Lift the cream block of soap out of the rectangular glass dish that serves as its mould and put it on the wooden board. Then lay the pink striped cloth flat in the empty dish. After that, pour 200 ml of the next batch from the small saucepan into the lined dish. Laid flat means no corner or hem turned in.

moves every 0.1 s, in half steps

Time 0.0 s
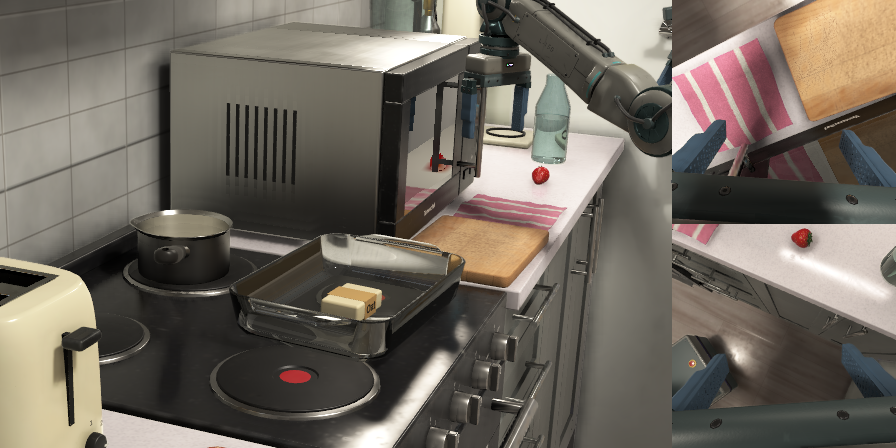C517 R663597781457590492486503599110e735585718 L568598705500600500422500437110e621576639

R501496498 L501498498
L500498492501504502500
L497498482502508506500
L491500467501518510500
L487502450502526516500
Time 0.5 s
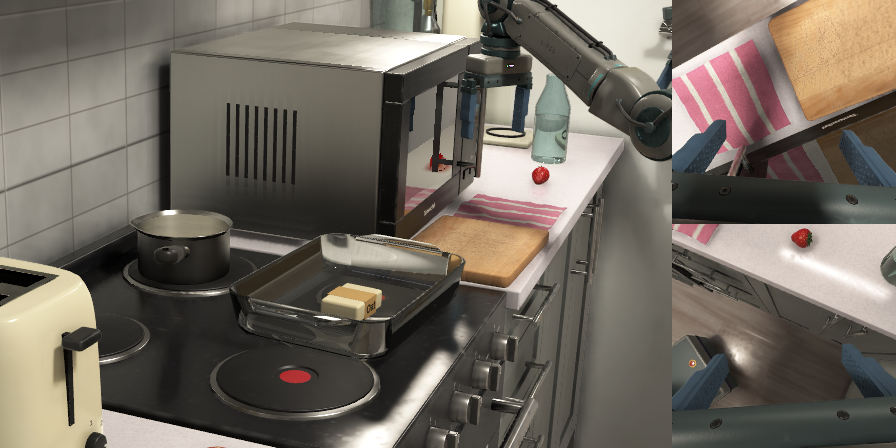C517 R663597781457590492486503599110e735585719 L567598703498600500420498440110e622578637

L482502439504534522500
L479502429504540524500
L479502427503542526500
L479502427503542526500
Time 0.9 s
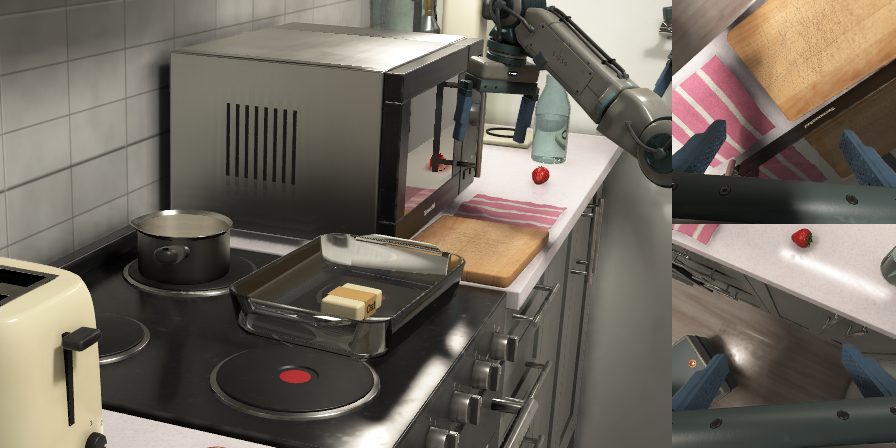C517 R663597781457590492486503599110e735585719 L564599693486599504410489458110e623587628

L479504427503542526500
L479504429503542526500
L481504426501542527500
L479502427501542527500
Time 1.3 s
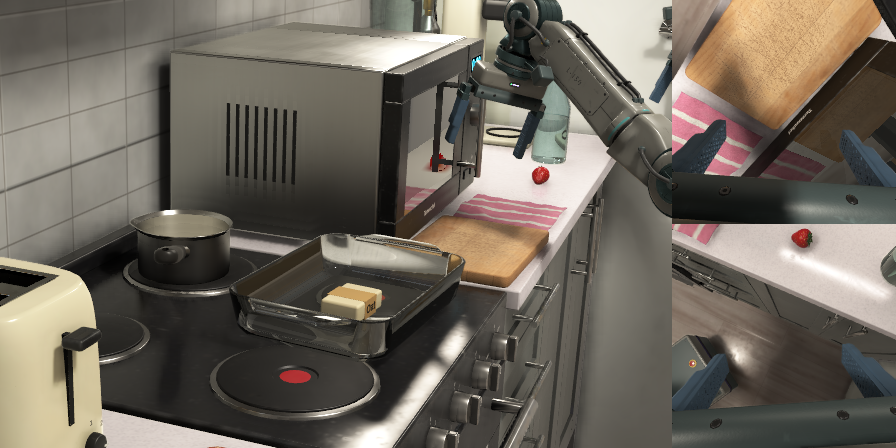C517 R663597781457590492486503599110e735585719 L561600683474596510405477477110e624594615

R501498498 L476502424500544525500
L473502422498544523500
L470502419495546522500
L468504417491544521500
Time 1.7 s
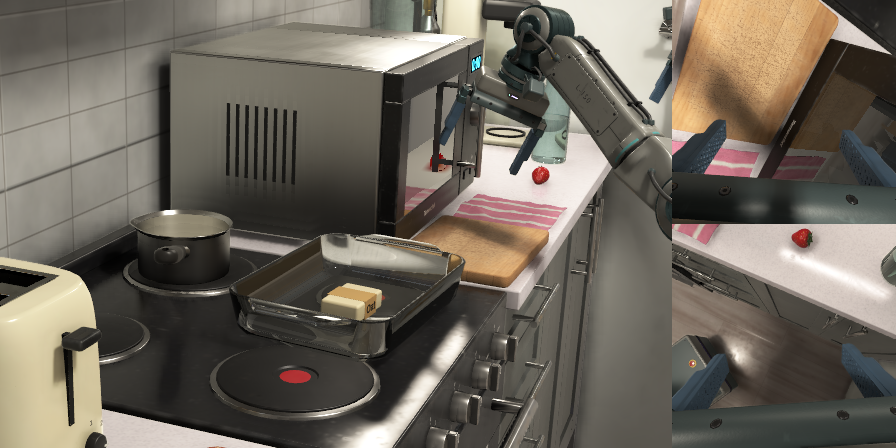C517 R663597781457590492486503599110e735585719 L556600669464591518407462503110e622599598

L465504414488544518500
L463504413486544516500
L458504412481544515500
L457502414479544514500
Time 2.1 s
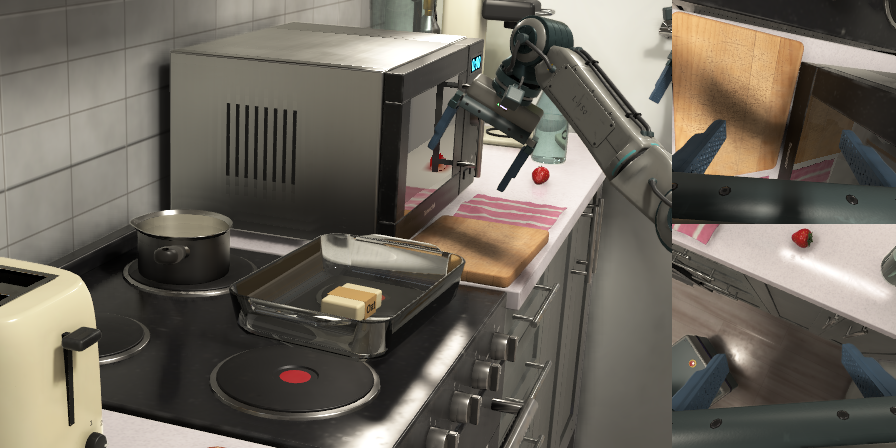C517 R663597781457590492486503599110e735585719 L551601657460589521414455525110e615597578

L455504415476542512500
L455504417476542512500
L456504419474540513500
L456502419474540513500
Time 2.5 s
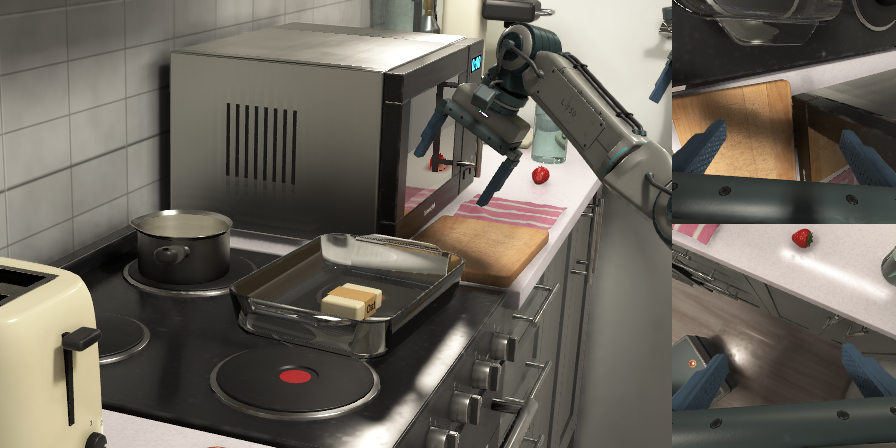C517 R663597781457590492486503599110e735585719 L542603642458589519429455554110e609591561

L456502419474540511500
L456502420474542511500
L456502420474542511500
L457502422474542513500
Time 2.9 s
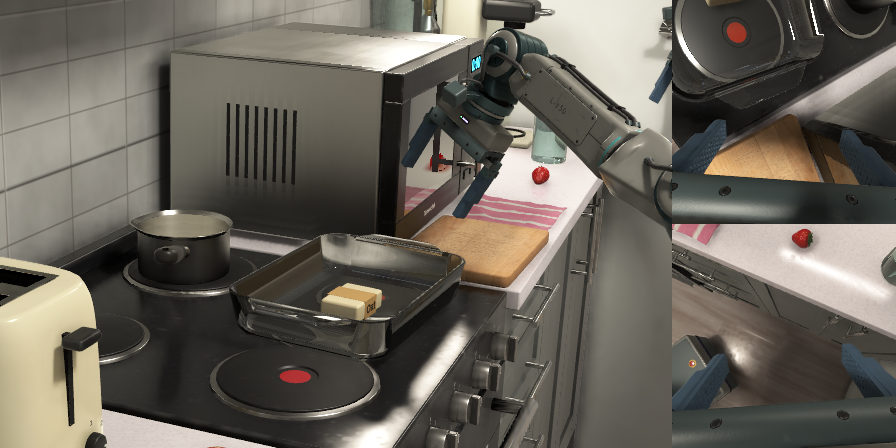C517 R663597781457590492486503599110e735585719 L535604629456589516447460575110e604582546

L458502420474540513500
L458502420474540513500
L458500420474540513500
L456500420474542513500
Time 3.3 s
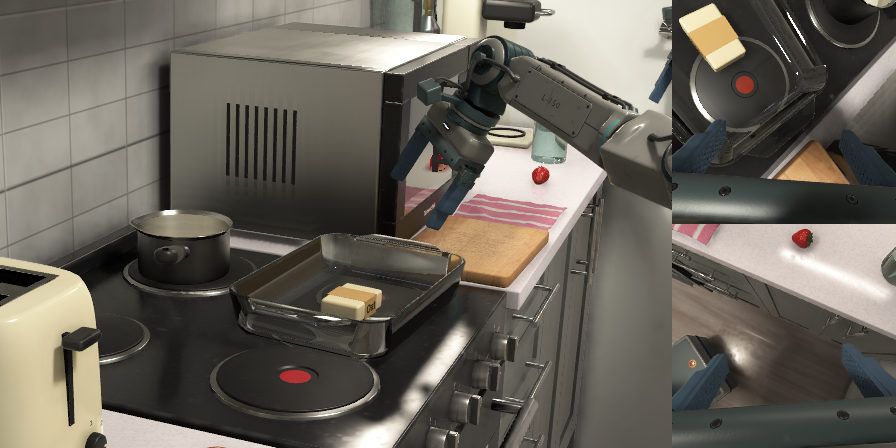C517 R663597781457590492486503599110e735585719 L528605618454588514465468588110e601571533

L456502420474542513500
L456502420474542511500
L456502419474540511500
L453500417474540513500
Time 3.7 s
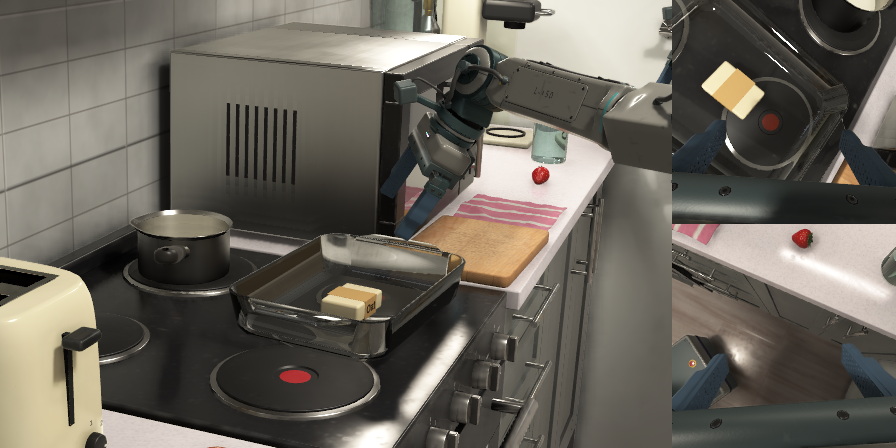C517 R663597781457590492486503599110e735585719 L521606605451586512489480597110e598557522

L453500417474540513500
L456500420476538512500
L463500431480532509500
L474498447485524506500
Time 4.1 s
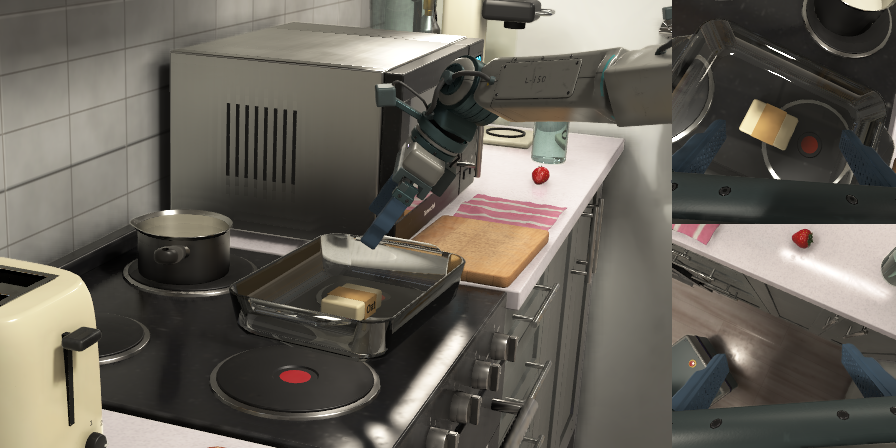C517 R663597781457590492486502599110e735585719 L512607591447584512514495599110e595540514

L485498465491514504500
L493496483495508503500
L500496492
hold
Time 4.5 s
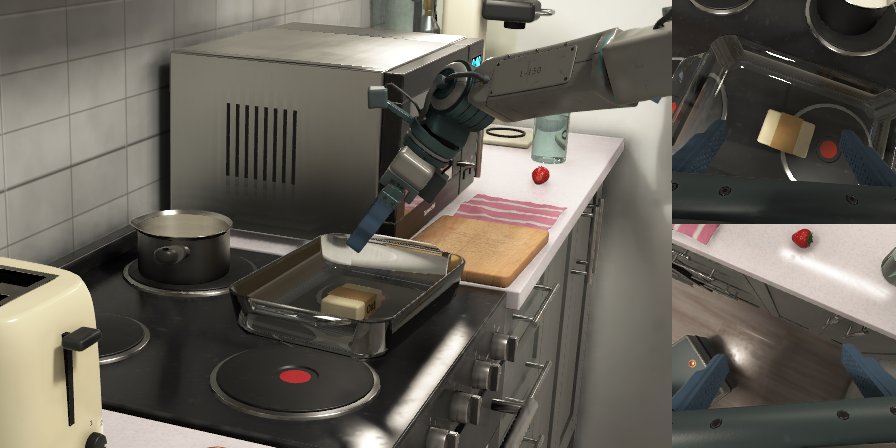C517 R663597781457590492486503599110e735585719 L509607587447584512521500598110e594534513

hold
hold
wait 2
L506494498
L508492498
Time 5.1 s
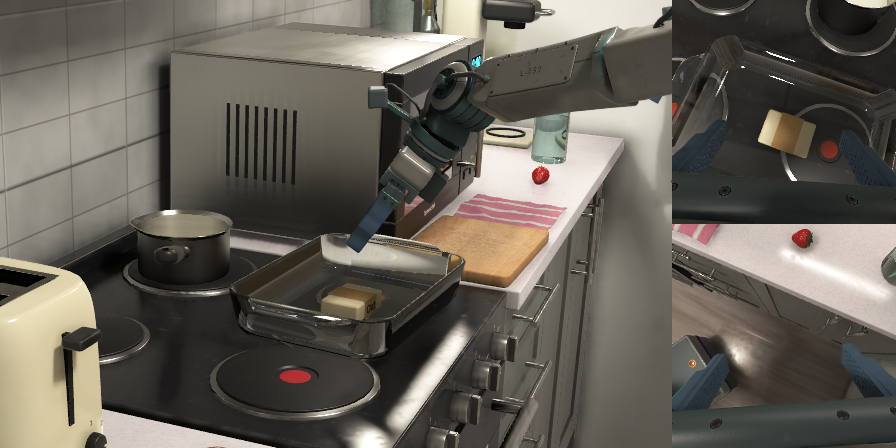C517 R663597781457590492486502599110e735585719 L509607586446584511521500598110e594533513

hold
L508492498
hold
hold
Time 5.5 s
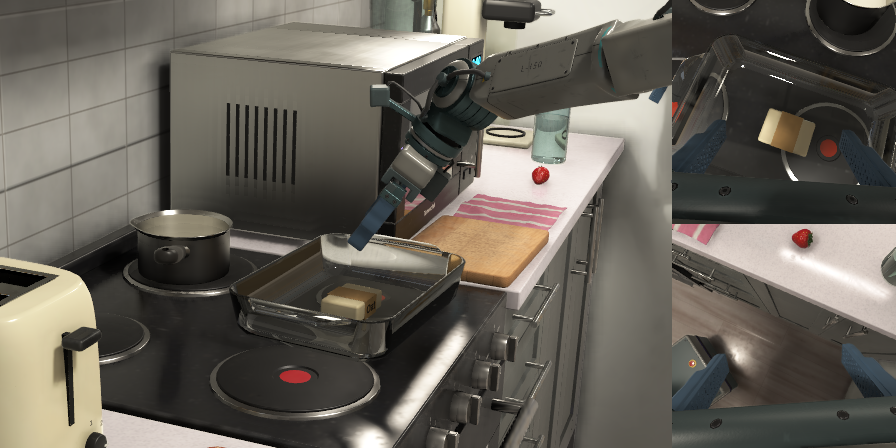C517 R663597781457590492486502599110e735585719 L510606586446584511521500598110e594531513

hold
L502506499500504500500
L499516502501510502500
L495536505502520506500
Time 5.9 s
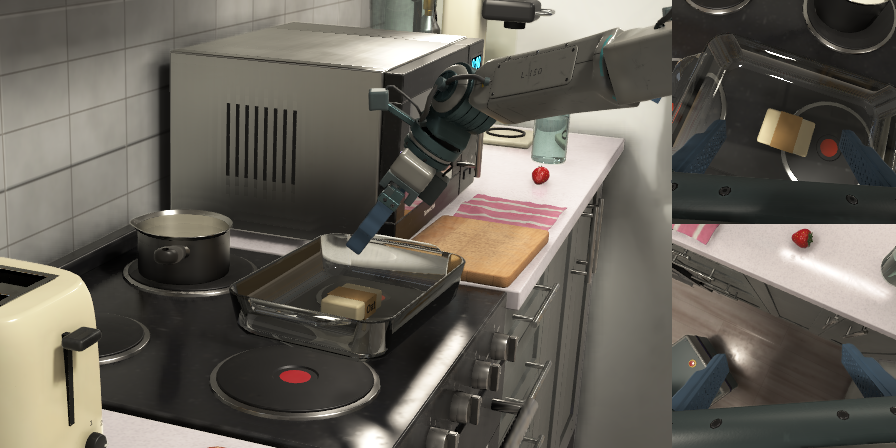C517 R663597781457590492486503599110e735585719 L509608587447583513524500597110e594533513

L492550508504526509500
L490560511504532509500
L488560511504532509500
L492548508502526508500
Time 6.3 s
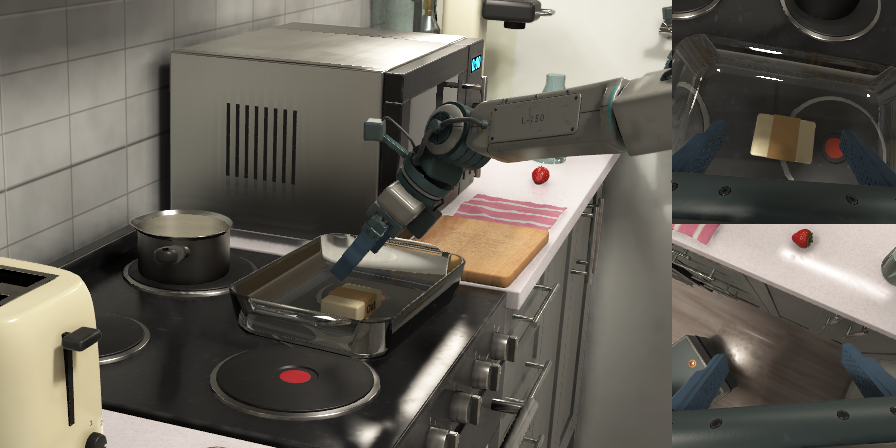C517 R663597781457590492486502599110e735585719 L507618588446581524540499592110e599546514

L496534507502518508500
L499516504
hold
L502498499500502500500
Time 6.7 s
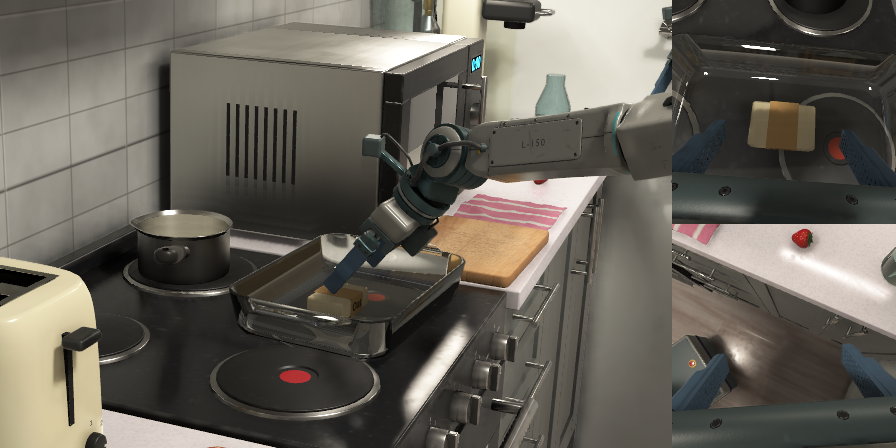C517 R663597781457590492486503599110e735585719 L507621589445579528545500589110e601552515

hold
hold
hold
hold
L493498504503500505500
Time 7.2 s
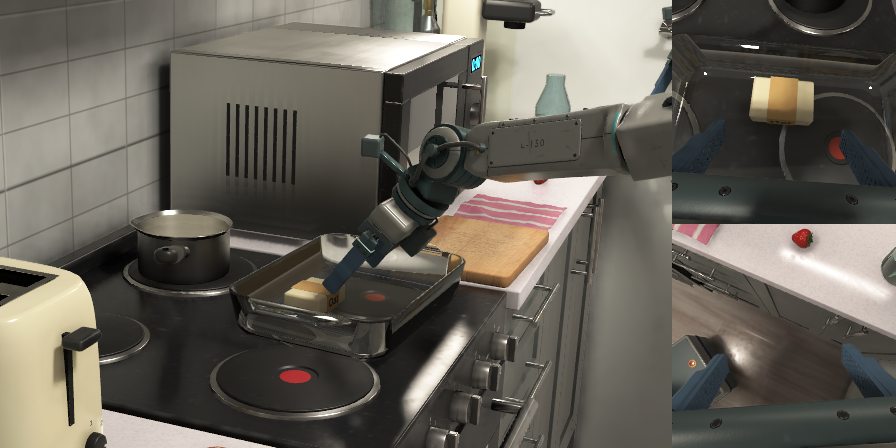C517 R663597781457590492486502599110e735585719 L506622589446579528546500589110e601552515

L481502507504500509500
L464508514508500516500
L455514518509500520500
L454520520509500518500
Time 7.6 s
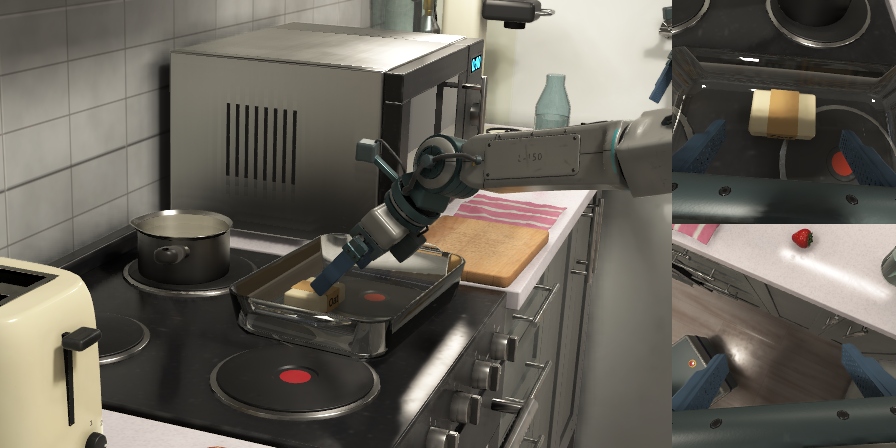C517 R663597781457590492486502599110e735585719 L502623591441574531546500589110e602559518

L459524519506500515500
L469526514
L480524511
L489514507
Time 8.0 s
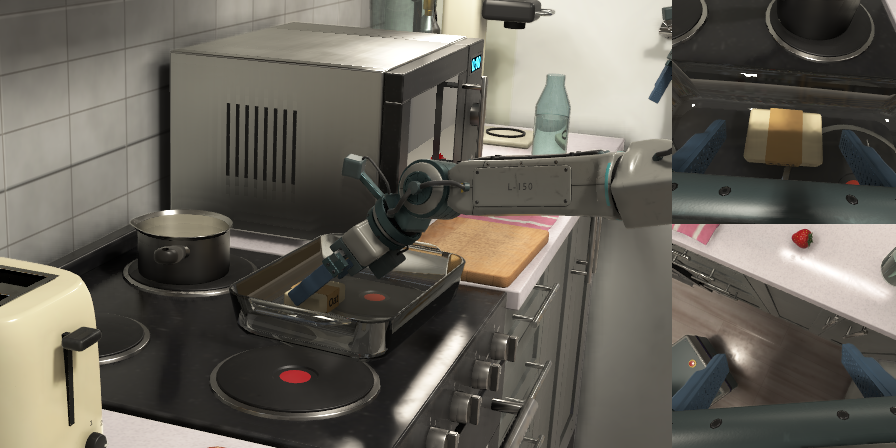C517 R662597781457590492486502599110e735585719 L495628594436570533546500589110e603568525

hold
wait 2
L504496499500500500497
hold
hold
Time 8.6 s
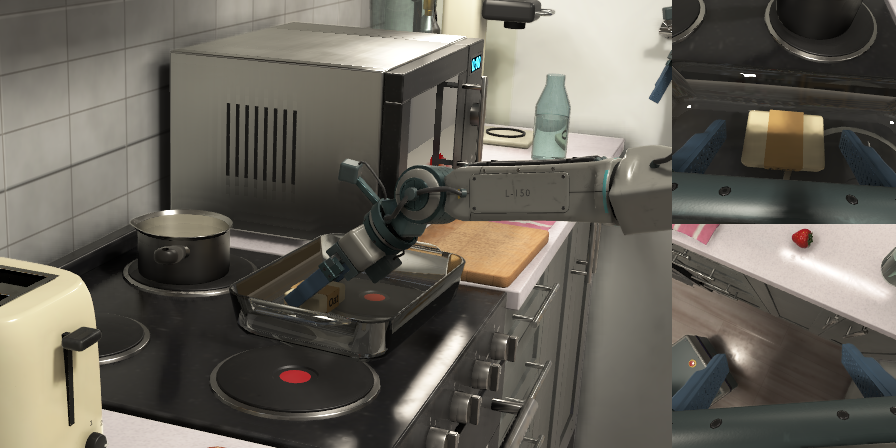C517 R663597781457590492486502599110e735585719 L494629594436570533546500589110e603570527

hold
hold
L504496499501500502497
hold
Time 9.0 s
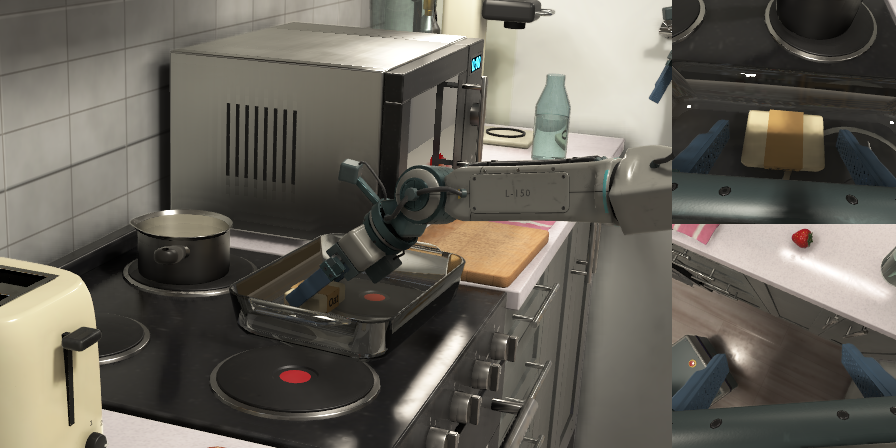C517 R663597781457590492486502599110e735585719 L495629594436569533546500589104e603570527

L504496499500500500497
hold
L502496501500500500497
hold
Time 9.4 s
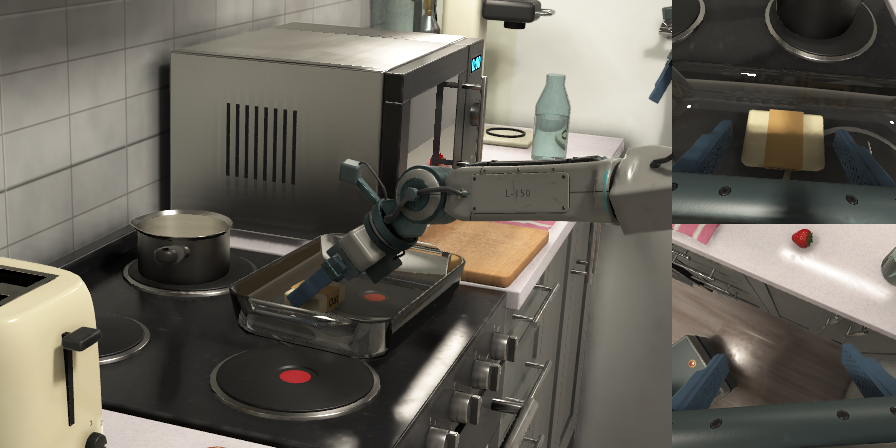C517 R663597781457590492486502599110e735585719 L495629594436570533546500589098e603570527

L502496499500500500497
hold
L504496499500500500497
hold
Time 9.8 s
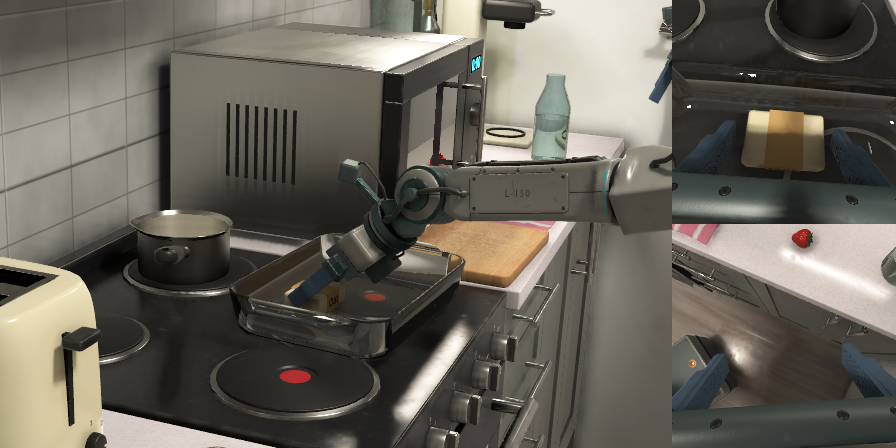C517 R663597781457590492486502599110e735585719 L494629594436570533546500589092e603570527

L504496499501500502497
hold
L502496499500500500497
hold
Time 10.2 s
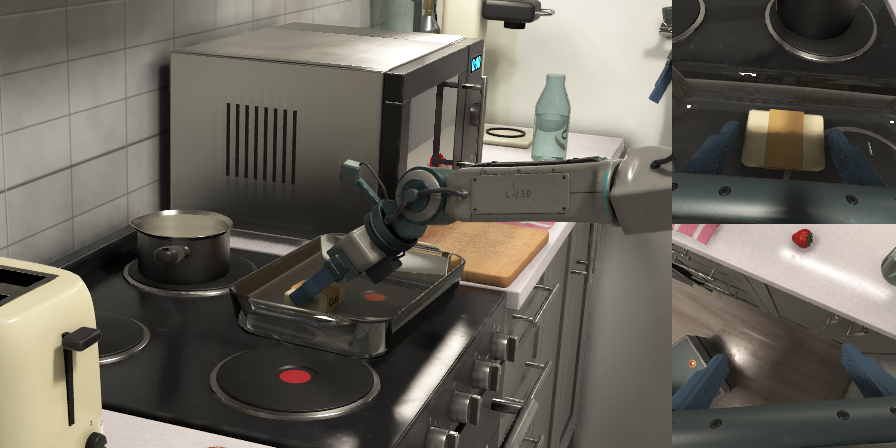C517 R663597781457590492486502599110e735585719 L495629594436569533546500589086e604570527

L502496501500500500497
L504496499
L504496499500500500497
hold
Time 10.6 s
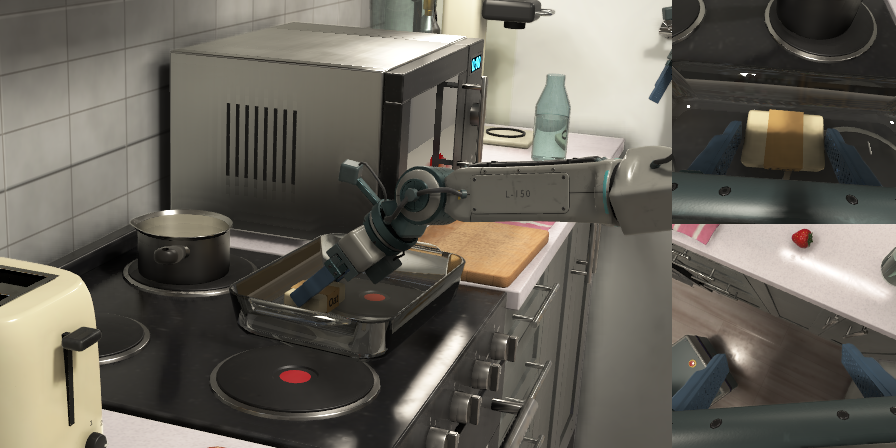C517 R663597781457590492486503599110e735585719 L494629594436570533546500589080e603570527

L504494499500500500497
hold
L502496499500500500497
hold
hold
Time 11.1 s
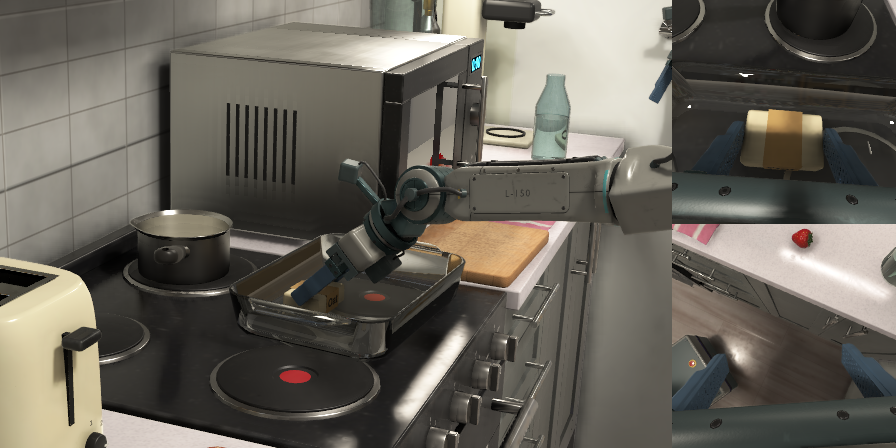C517 R663597781457590492486502599110e735585719 L494629594436570533546500589076e603570527

L504496501
L504496501500500500497
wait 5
L502498499
hold
hold
hold
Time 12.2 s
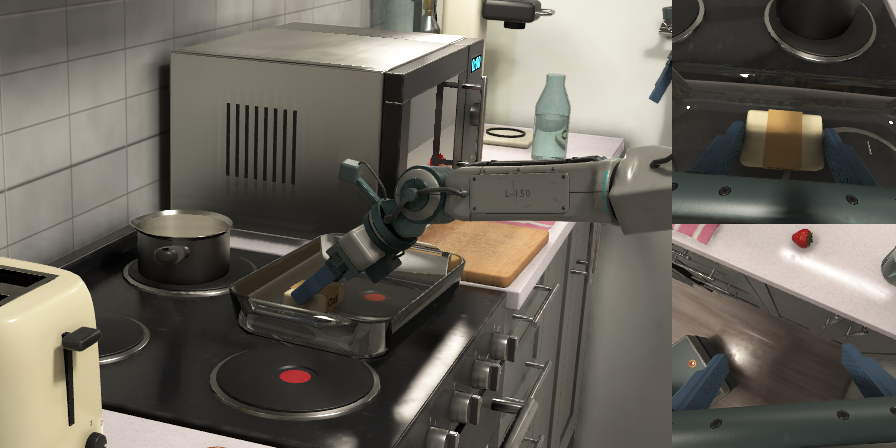C517 R663597781457590492486502599110e735585719 L494629594436570533546500589075e603570527

L504480501500498500534
L507458504500494500500
L513422509501490502500
L521396515501488502500
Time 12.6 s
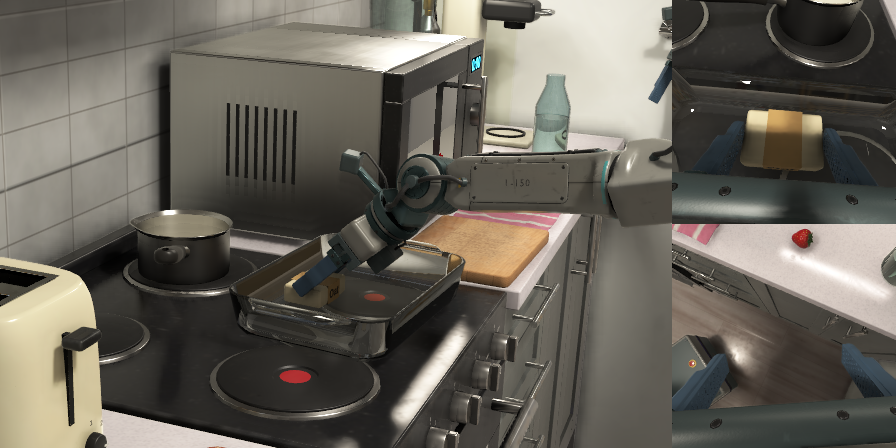C517 R662597781457590492486503599110e735585719 L495624595436570531544500590075e603567525

L541388531500488500500
L564400547500490500500
L586430566500492500500
L599458577
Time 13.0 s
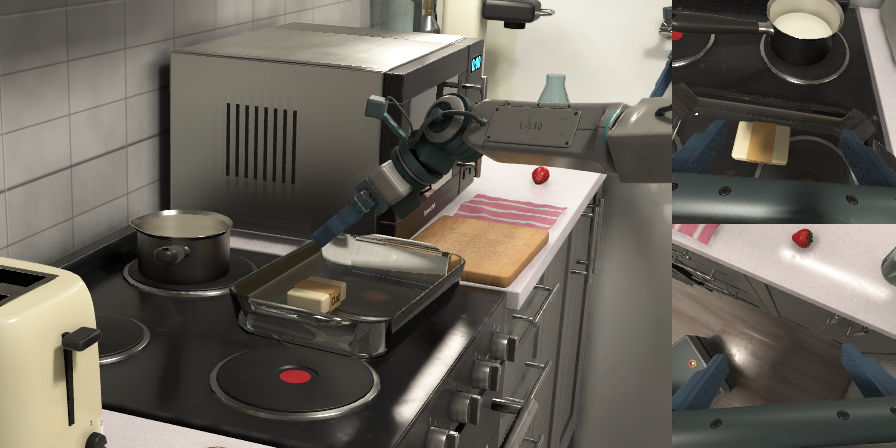C517 R663597781457590492486502599110e735585719 L503608601433569527538500592109e600557520

L607478586
L610486589
L608490596500502500500
L603492601
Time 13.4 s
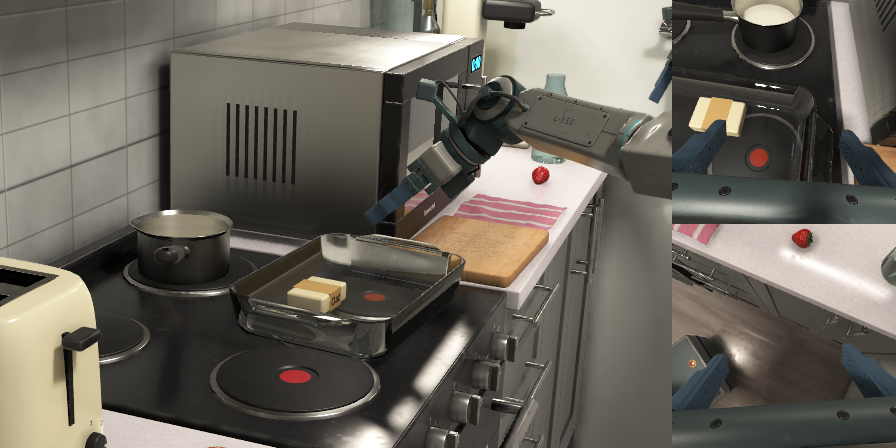C517 R662597781457590492486502599110e735585719 L520606616433569527537500593109e604567524

L598496607500504500500
L593500610500506500500
L588504613500506500500
L586506616502506499500
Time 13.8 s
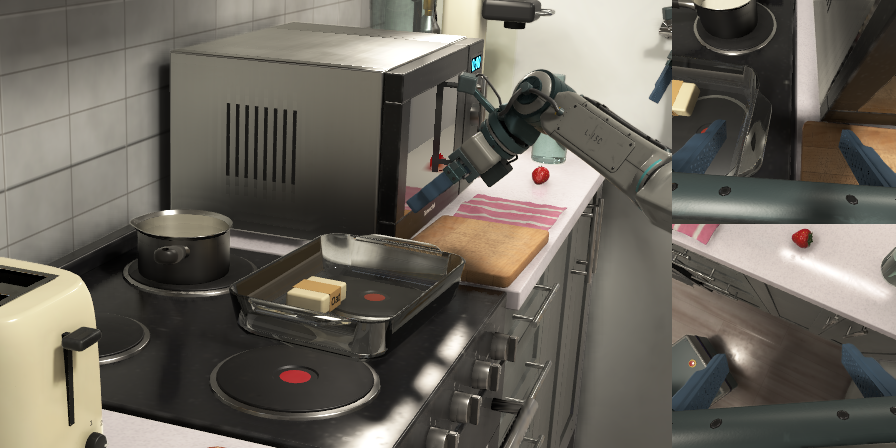C517 R663597781457590492486502599110e735585719 L535606633434569528540500592109e614588540

L585506618502506499500
L586508616500508500500
L584514616
L580526609500506500500
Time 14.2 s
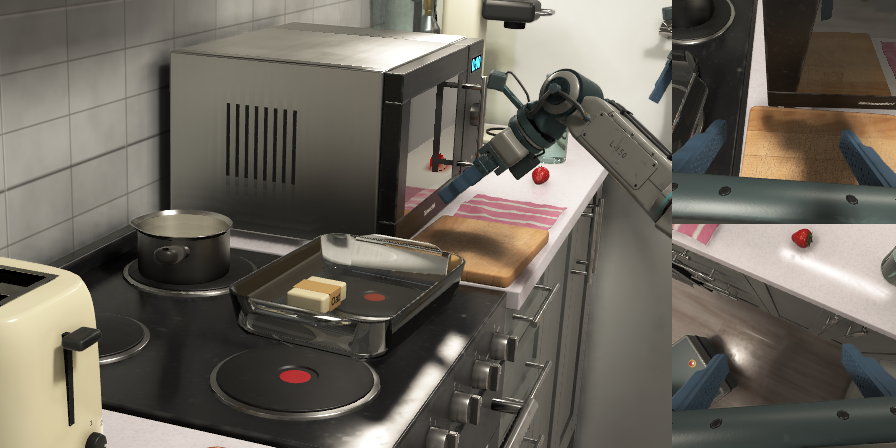C517 R663597781457590492486502599110e735585719 L548608652435570531543500590109e629604564

L565554588
L545580561500504500500
L525586533
L511578512
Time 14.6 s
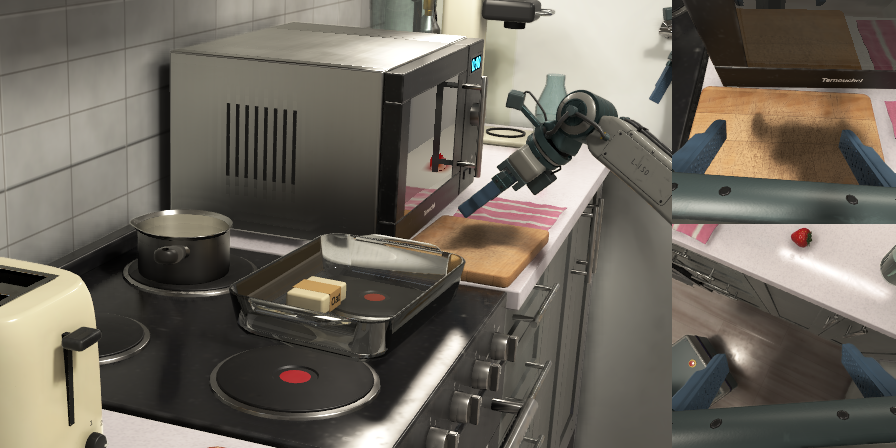C517 R663597781457590492486503599110e735585719 L557619665436570532545500589109e643610578

L504558501
L501540498
L502522499
hold
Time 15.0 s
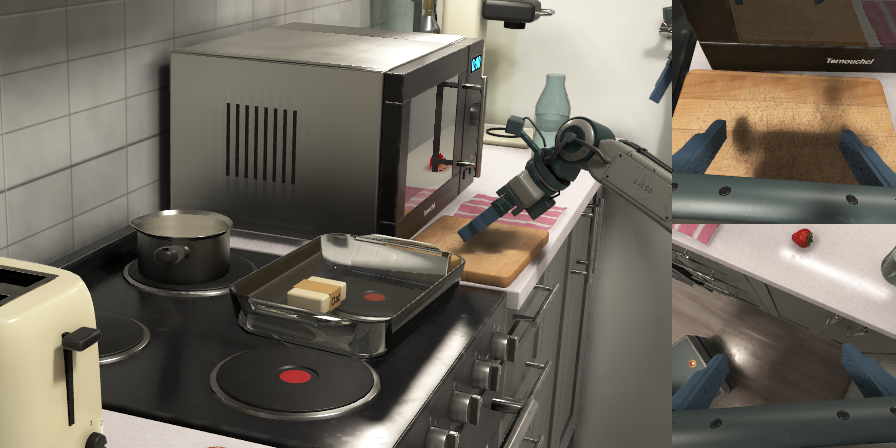C517 R663597781457590492486502599110e735585719 L557627665436570532545500589109e646611577

hold
hold
hold
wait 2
L501498496
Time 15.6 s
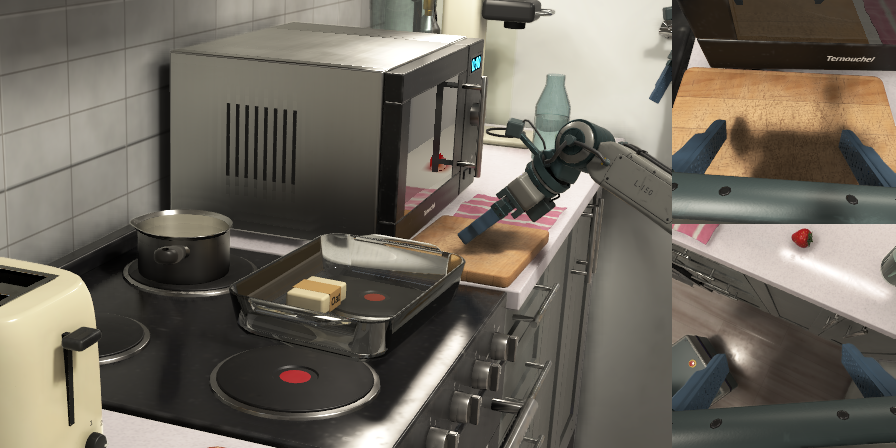C517 R663597781457590492486503599110e735585719 L557628665436570532545500589109e646611577

L499498496
hold
hold
hold
L501478498
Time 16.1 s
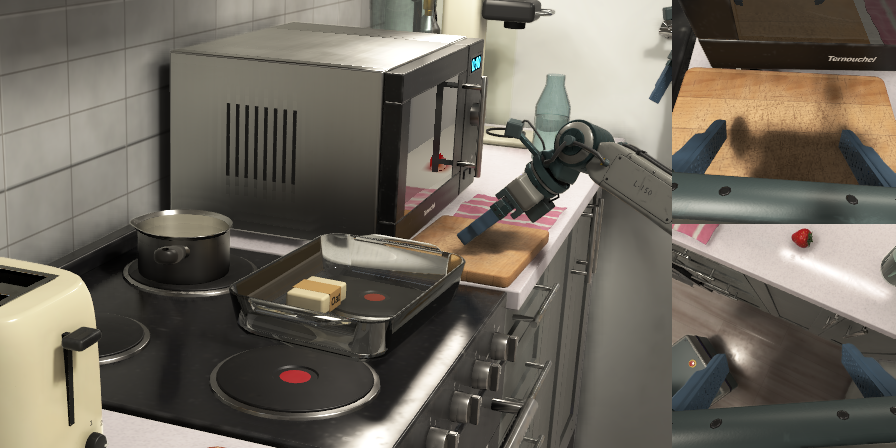C517 R663597781457590492486503599110e735585719 L557628665436570532545500589109e646611577

L501456496
L493422487
L482402472
L462404444500498500500
